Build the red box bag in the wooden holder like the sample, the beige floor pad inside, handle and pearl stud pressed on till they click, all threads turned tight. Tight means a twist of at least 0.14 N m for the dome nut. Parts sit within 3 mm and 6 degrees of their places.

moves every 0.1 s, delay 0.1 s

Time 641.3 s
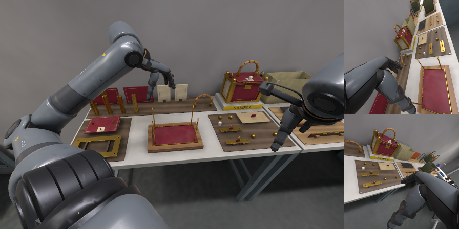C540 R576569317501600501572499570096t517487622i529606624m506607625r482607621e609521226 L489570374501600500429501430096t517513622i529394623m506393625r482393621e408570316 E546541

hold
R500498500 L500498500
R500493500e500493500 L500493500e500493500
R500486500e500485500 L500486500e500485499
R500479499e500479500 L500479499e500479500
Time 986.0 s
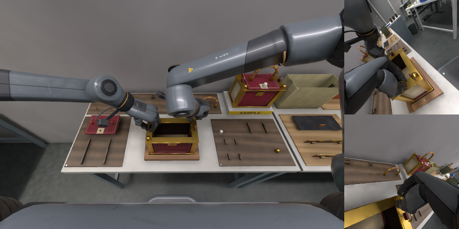C554 R522617334500600501576499565011t516533623i525561624m506560624r487540565e579525312 L478618322500600501400500500000t517463623i524448624m506447624r486457556e388529286 E500555

R500500502500541500500m500483492r500500497
R501500502500538500500t508529487i499486495r500500497
R501500501500530500500t510526489i499488496m500484492
R501500501500517500500t511524491i499491497m500485494r500500497
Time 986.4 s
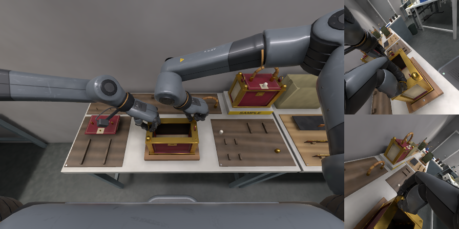C554 R522617334500600501598500517010t511534622i525558624m506561625r487540561e574531315 L478618321500600501400500500000t517463623i524448624m506447624r486457556e388529286 E500555

Rt511521492i499492497m500487494
R500500500500501500500t512519494i499494498m500489495r500501497
Rt512516495i500495498
Rt508512497i500496499m500492497
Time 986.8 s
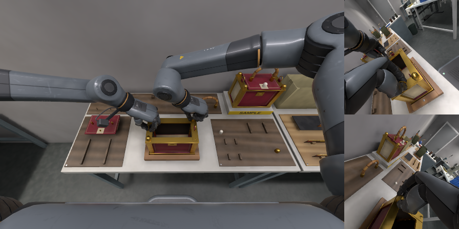C554 R522616335500600501600500508011t515533623i525558624m506561625r487541558e573533316 L478618321500600501400500500000t517463623i524448624m506447624r486457556e388529286 E500555

R500501499t498504499i500499500m500497499r500500501
R500501497500499500500t494499500i500501500m500501500r500499501
R500501497499498500500t493498500i500502500r500499501
R500501498499496500500t494498499m500501499
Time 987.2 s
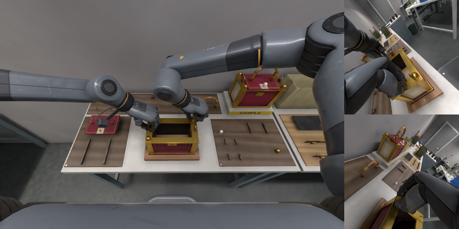C554 R522616334500600501600500508014t516531623i525560624m506563626r487541559e573533315 L478618321500600501400500500000t517463623i524448624m506447624r486457556e388529286 E500555

R500501499500488500500t497498499i500502500m500502500
R500500499500478500500t500495500i500505500m500506500r500500502
R500498499500467500500t503496501i501506500m500505500r500500504
R500497500500459500500t504497501i501506500m500502500r500500505
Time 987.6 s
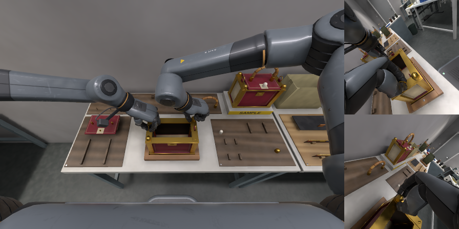C554 R522616334500600501595500531022t512528623i525564625m506567625r487540560e574531315 L478618321500600501400500500000t517463623i524448624m506447624r486457556e388529286 E500555

R501499501500462500500i500502500m500500499r500500505
R501503501500470500500t502500500r500500504
R500503501500483500500
hold
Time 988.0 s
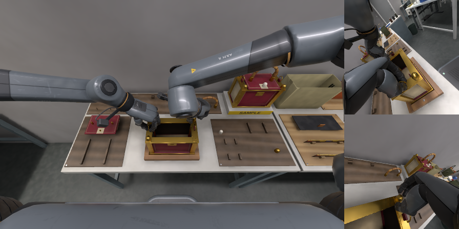C554 R523617334500600501568499574025t516526624i525568625m506567624r487540566e581525312 L478618322500600501400500500000t517463623i524448624m506447624r486457556e388529286 E500555

hold
Rt501503500i500498500m500498500
R499501500499501500500t501505500i500496500m500496500
R499501500499502500500i500496500m500496500
Rt500504500i500495500m500496500
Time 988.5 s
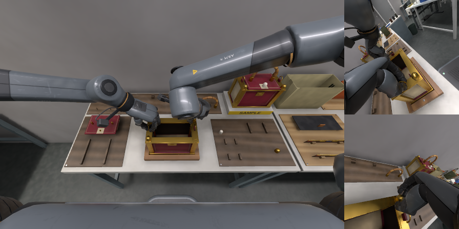C554 R522617334500600501567499574021t517528623i525566625m506566624r487540566e581525311 L478618322500600501400500500000t517463623i524448624m506447624r486457556e388529286 E500555

R500500501500501500500t500504500i500495500m500496500
R499500502500503500500t500504500i500501500m500496500
R499501502500511500500t501507498i500496499m500497499
R499501502500521500500t502521492i499488496m500491496r500500498 Lt507463479
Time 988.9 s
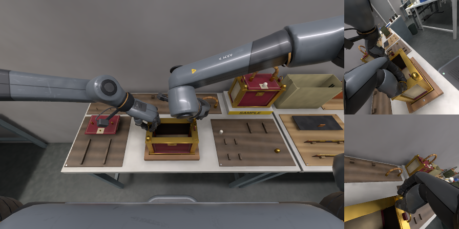C554 R522617334500600501569499572014t517531624i525563625m506562625r487540566e580525312 L478618322500600501400500500000t517463623i524448624m506447624r486457556e388529286 E500555

R499501502500533500500t503526489i499485495m500489494r500500497
R500500503500540500500t504526489m500488494e483513508
R501500502500538499500t506521492i499489496m500489495r500500497
R502500502500530499500t508519493r500500497
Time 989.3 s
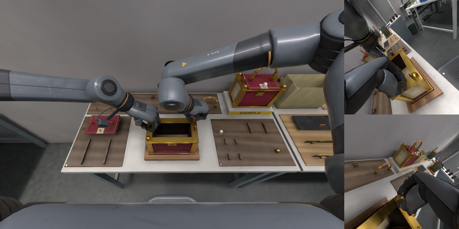C554 R522617334500600500593500536010t513535622i525560624m506562624r487540564e575530315 L478618321500600501400500500000t516463623i524448624m506447624r486457556e388529286 E500555

R502500501500517500500t510522492m500488494r500500497
Rt510524491i499490497m500487494r500500497
R501499500500501500500t511526490m500486494
Rt511525490r500501497
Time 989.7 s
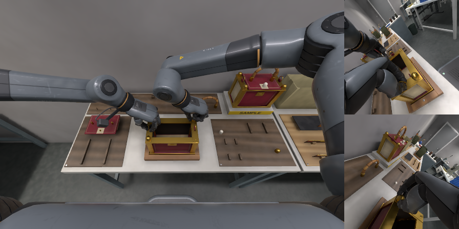C554 R522617334500600500600500508010t512534623i525559624m506562624r487540560e573533315 L478618321500600501400500500000t516463623i524448624m506447624r486457556e388529286 E500555

Rt509519494i499493497m500490496r500501499
R501500500500499500500t503507499i500498499m500497499r500500501
Rt500499500i500501500m500501500
Rt500499500i500501500m500501500
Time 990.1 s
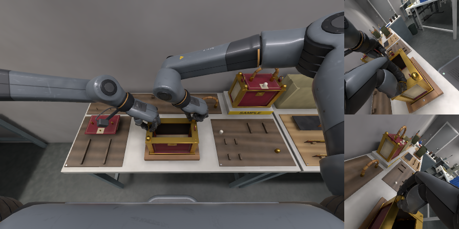C554 R522617334500600500600500508011t512533623i525559624m506562625r487541558e573533315 L478618321500600501400500500000t516463623i524448624m506447624r486457556e388529286 E500555

Rt500499500i500502500m500502500
R500500501t500499500i500502500m500503500
R500498501t501495500i501506500m500506500r500500501
R500491501t504488500i501512500m500511500r500500504e500488498
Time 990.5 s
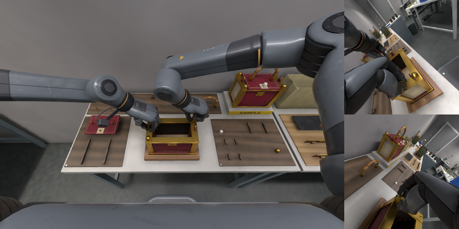C554 R522617334500600500600500508016t511530623i525562624m506564625r487540559e573533316 L478618321500600501400500500000t516463623i524448624m506447624r486457556e388529286 E500555

R501481501t504489500m500508500r500500505e499479496
R507471499t504494500r500500505e508475492
R517468497500499500500e516471487
R533484494499496500500r500500502e526473482
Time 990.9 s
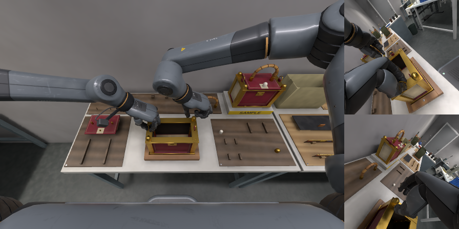C554 R524609334500600501600500508038t515519623i526573624m506574625r487540564e575525314 L478618321500600501400500500000t516463622i524448624m506447624r486457556e388529286 E500555

R547505492499494500500e535486480
R552517490500493500500e541496478
R553520490500493500500
R552520490500493499500
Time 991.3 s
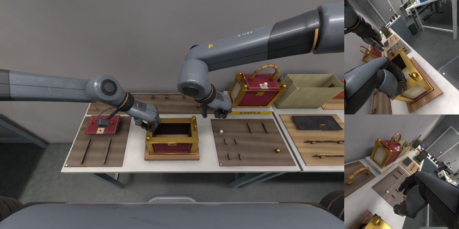C554 R541608331500600501599500516038t517519623i526574624m506574625r487540566e589518305 L478618321500600501400500500000t516463623i524448624m506447624r486457556e388529286 E500555

R552519491500493499500
R551519491500494499500
R551520490500494500500
R551520489500493500500
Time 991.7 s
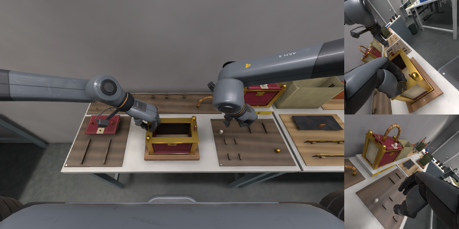C554 R564616326500600501596499526038t517519623i526574624m506574625r487540566e606519292 L478618321500600501400500500000t516463623i524448624m506447624r486457556e388529286 E500555

R552519490500493499500
R552518490500494499500
R551519490500494500500
R550519489500493500500
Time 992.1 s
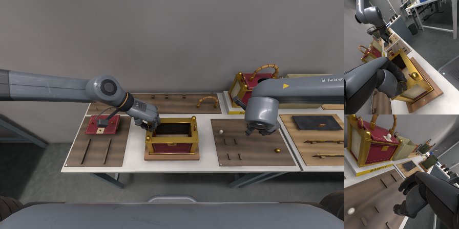C554 R586624322500600501593499536038t517519623i526574624m506574625r487540566e619522273 L478618322500600501400500500000t516463623i524448624m506447624r486457556e388529286 E500555

R551519489500493499500
R551519490500494499500
R550520491500494500500
R542525492500495500500
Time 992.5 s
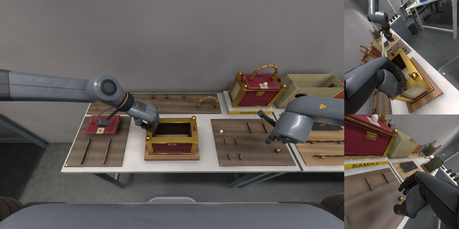C554 R608633317501600501589499545038t517519623i526574624m506574625r487540566e625526253 L478618322500600501400500500000t516463623i524448624m506447624r486457556e388529286 E500555

R532528494500496500500
R518527497
R507521500e501506516
R501512501 Lt509463479
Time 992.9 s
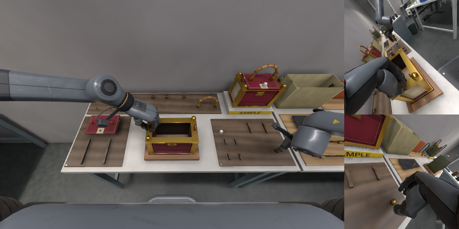C554 R622644314500600500586500551038t517519623i526574624m506574625r487540566e625527251 L478618322500600501400500500000t516463623i524448624m506447624r486457556e388529286 E500555

hold
hold
hold
hold
hold
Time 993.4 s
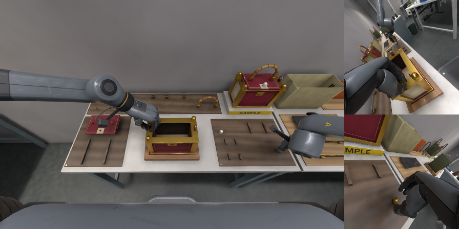C554 R623647314500600501586499550038t517519623i526574624m506574625r487540566e626529254 L478618322500600501400500500000t517463623i524448624m506447624r486457556e388529286 E500555

R499506501500499500500t500505500i500495500m500494500
R498512501t500511500i499490500m500489500
R499515501t500511500i499489500m500488500
R499514500t500510500m500494500
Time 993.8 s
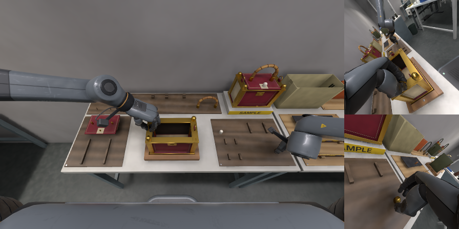C554 R622650314500600501586499551024t517526623i525567625m506566625r487540566e626530256 L478618322500600501400500500000t517463623i524448624m506447624r486457556e388529286 E500555

R499508500t500502500i500495500m500495500
hold
Rt501510497i500494498m500493497r500500499
R500501501t503524491i499490496m500489494r500500497
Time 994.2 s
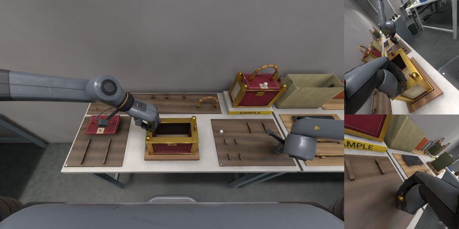C554 R622653314500600501586499551015t516530624i525561625m506560625r487540566e625531259 L478618322500600501400500500000t517463623i524448624m506447624r486457556e388529286 E500555

Rt504529488i499488495m500488493
Rt503526490m500489495r500500497
Ri499487496m500488495r500500497
Rt503524491r500500497
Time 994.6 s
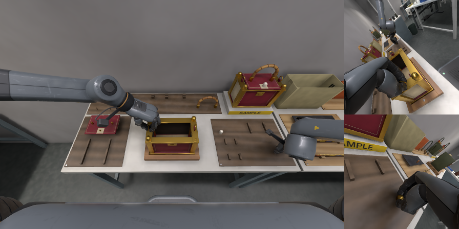C554 R622653314500600501586499551010t517533623i525561624m506560624r487540563e625531260 L478618322500600501400500500000t517463623i524448624m506447624r486457556e388529286 E500555

R500499501t503522492i499488496m500489495r500500497
R500495501t502519493i499490496m500490495r500500497
R500487501t502516495i499491497m500492497
R498478501t501514496i499492498m500493497r500501498
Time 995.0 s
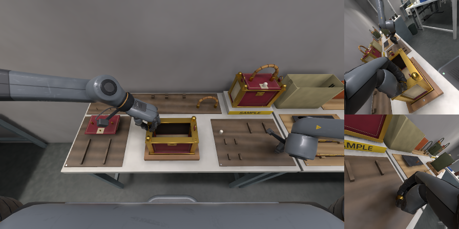C554 R622651314500600501586499551011t517533623i525561624m506560624r487540559e625531259 L478618321500600501400500500000t517463623i524448624m506447624r486457556e388529286 E500555

R490467504t501513496i499493498
R480460508t501512496i500494498m500494497r500501499
R468462513t501511497r500501499
R458469517t501510497i500495498m500495498r500501499
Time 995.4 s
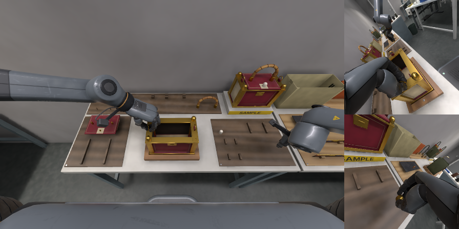C554 R616637316501600501586499551012t517533623i525561625m506560624r487542557e626527249 L478618322500600501400500500000t517463623i524448624m506447624r486457556e388529286 E500555

R453473519t501512497i500494498m500494498r500501499
R452474519t501513496
R451475518500499500500t501514496i499493498m500493497
R450477516t501513496e490495540
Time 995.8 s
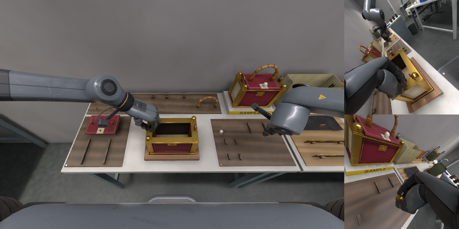C554 R596624324501600501586499551012t517532623i525561624m506560625r486543556e625526255 L478618321500600501400500500000t517463623i524448624m506447624r486457556e388529286 E500555

R451481513
R452487509t501512496
R458494504
R464497501i500494498m500494497
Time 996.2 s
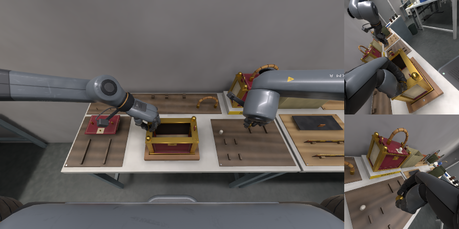C554 R575617328501600501586499552012t517532623i525561625m506560625r486543556e620525273 L478618321500600501400500500000t517463623i524448624m506447624r486457556e388529286 E500555

R461496497500499500500
R453493492e475499538
R448488487t501514496i499493498m500493497e469497539
R448484483t501514495i499492497e467497536
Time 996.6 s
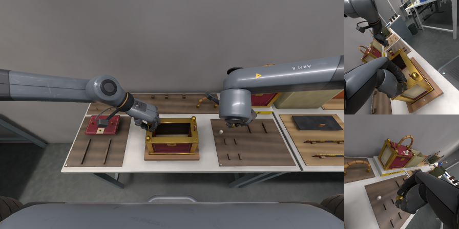C554 R557614325501600502585499552012t517533623i525561625m506560624r486543556e611525288 L478618322500600501400500500000t517463623i524448624m506447624r486457556e388529286 E500555

R449482481499499500500e464497534
R450482481e460498532
R452485482t502516495m500492497e457498529
R457490484t502518494i499491497m500491496e455491523
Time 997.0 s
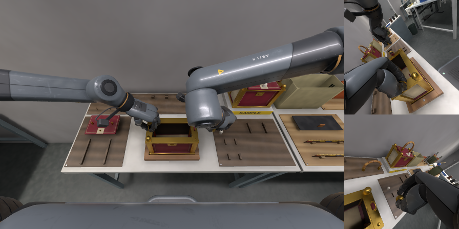C554 R535607317501600501585499553011t516533623i525560624m506560624r486543556e595524304 L478618322500600501400500500000t517463623i524448624m506447624r486457556e388529286 E500555

R469503489e462494517
R481515494500499501500
R492521497
R498520500
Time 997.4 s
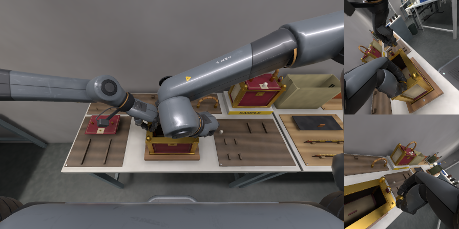C554 R523609312501600501584499554011t516533623i525560624m506560624r486543556e579523312 L478618322500600501400500500000t517463623i524448624m506447624r486457556e388529286 E500555

R500512501
R500504501
hold
hold
R499502501
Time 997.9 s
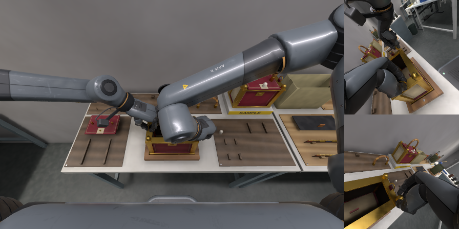C554 R523613312500600501584499554011t516533623i525560624m506560624r486543556e576526313 L478618322500600501400500500000t517463623i524448624m506447624r486457556e388529286 E500555

R499504500
R499505500
R500505501
R500504501
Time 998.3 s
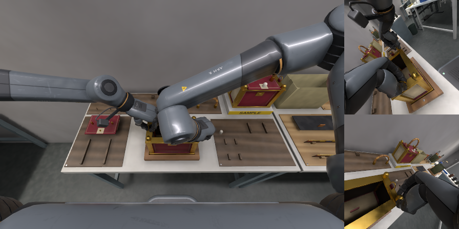C554 R523615312500600501584499554011t516533623i525560624m506560624r486543556e576527314 L478618322500600501400500500000t517463623i524448624m506447624r486457556e388529286 E500555

R500504501
hold
R501502501499502500500
R501502501499514500500
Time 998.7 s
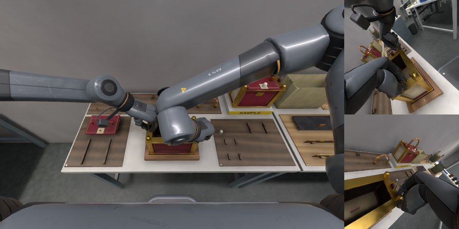C554 R522616312500600501584499554011t516533623i525560624m506559624r486543556e575528314 L478618322500600501400500500000t517463623i524448624m506447624r486457556e388529286 E500555

R501502501500527500500e491501503
R501502501500540500500e490503503 Lt507463480
R501502501500550500500t502517494m500493497
R502502501499554500500
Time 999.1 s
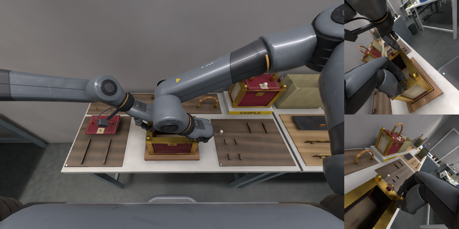C554 R523616312500600501599500511011t516533623i525560624m506559624r486543556e573529315 L478618322500600501400500500000t516463623i524448624m506447624r486457556e388529286 E500555

R502502501499554500500
R502502501500554500500
R502502501500555500500e524512493
R502502501500555500500
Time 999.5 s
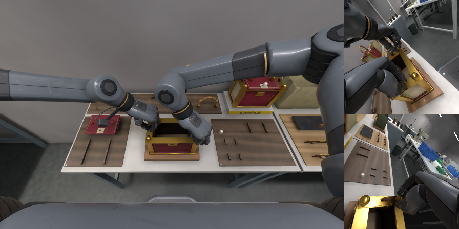C554 R523616312500600501578501437011t516532623i525560624m506559624r486543556e578536315 L478618321500600501400500500000t516463623i524448624m506447624r486457556e388529286 E500555

R502502501500555500500
R502502501500554500500
R502502501499554500500
R501502500500555501500
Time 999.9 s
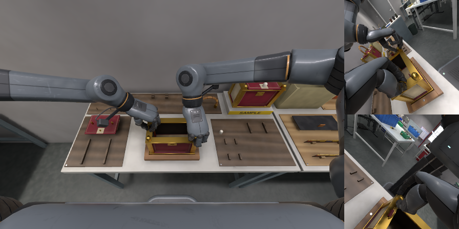C554 R523616312500600501509501400011t515532623i525560624m506560624r486543556e591540309 L478618322500600501400500500000t516463623i524448624m506447624r486457556e388529286 E500555

R501502500500555501500t504518494m500492497
R501502501500555500500
R501502501499555500500
R501502501500555501500
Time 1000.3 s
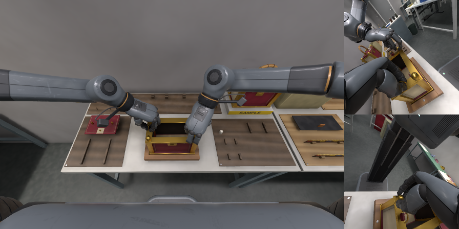C554 R523616312500600501435501424011t516533623i525560624m506560624r486543556e607541297 L478618322500600501400500500000t516463623i524448624m506447624r486457556e388529286 E500555

R501502501500554500500
R501502501500552500500
R501502502500549501500
R501502502500542501500
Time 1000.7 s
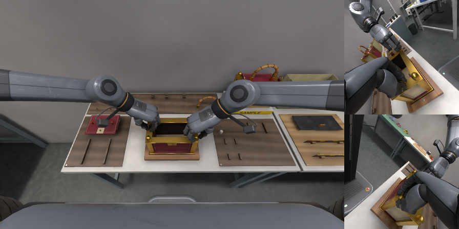C554 R523616312501600501400501492011t516533623i525561624m506560624r486543556e618536282 L478618322500600501400500500000t516463623i524448624m506447624r486457556e388529286 E500555

R501502502500534500500
R500502502500525500500
R501502502500513500500
hold
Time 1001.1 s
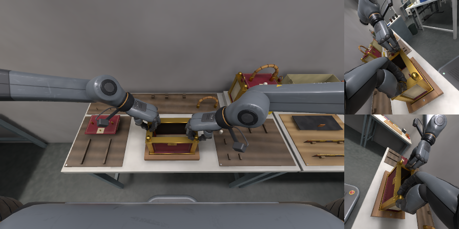C554 R523616312500600502406500535011t517533623i525561624m506559624r486543556e620530277 L478618322500600501400500500000t516463623i524448624m506447624r486457556e388529286 E500555

R501502502t502516495
hold
Rt501509497i500494498m500496498
R501503502499499500500t500501500i500499500m500499500
R501503502499493500500t500499500i500501500m500501500
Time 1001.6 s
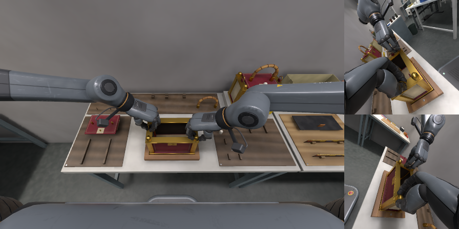C554 R523616312500600501407500536011t517533623i525561624m506560624r486543556e620529276 L478618322500600501400500500000t516463623i524448624m506447624r486457556e388529286 E500555

R501503502500483500500t500499500i500502500m500502500 Lt509463480
R501503502500472500500t500498500i500502500m500502500
R501502502500461500500t500498500i500502500m500503500
R501500502500452500500t500497500i500503500m500504500
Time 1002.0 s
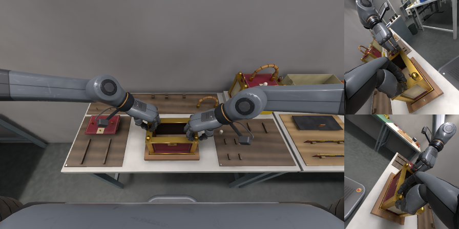C554 R524616312501600501400501506017t517531623i525565625m506562624r486543556e619533278 L478618322500600501400500500000t517463623i524448624m506447624r486457556e388529286 E500555

R500496502500447501500m500503500
R499493502500445501500m500501500
R499493502500445500500m500501500r500499502
R500494502500445499500t500499500m500502500r500499505
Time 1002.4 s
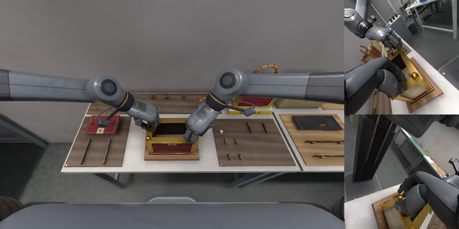C554 R524614312499600501425500434022t517528623i525567625m506565624r486543556e613540290 L478618321500600501400500500000t517463623i524448624m506447624r486457556e388529286 E500555

R499496502500444499500r500497506
R499499502501444500500t500498501r500498506
R499501501501444500500r500499505e459494529
R499501501501444499500r500500504
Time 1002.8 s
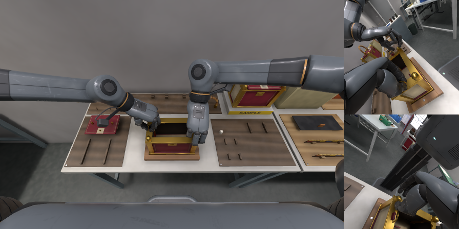C554 R523613312498600500497500400024t517527623i525567625m506567624r487540563e598543304 L478618321500600501400500500000t517463623i524448624m506447624r486457556e388529286 E500555

R499502501501444499500
R499505501501444499500
R500506501501444499500e468488512
R500507501502444499500e473479508
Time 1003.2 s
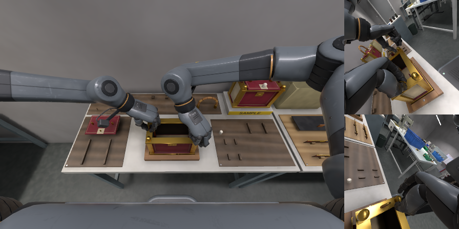C554 R523615312499600499572500431025t517526624i525567625m506567624r487540566e583541313 L478619322500600501400500500000t517463623i524448624m506447624r486457556e388529286 E500555

R500505501501445500500e476474504
R500502501500445500500e479467500
R500501500500444500500
R500501500500446500500
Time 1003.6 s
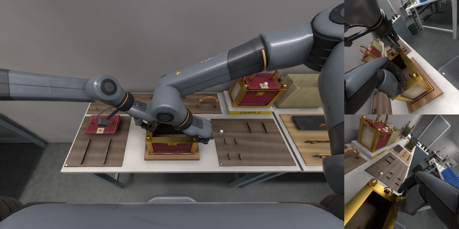C554 R523615312500600500600500507025t517526624i525567625m506567624r487540566e572529315 L478618321500600501400500500000t517463623i524448624m506447624r486457556e388529286 E500555

R500500500500454500500
R500500500500465500500
R500500500500480500500
hold
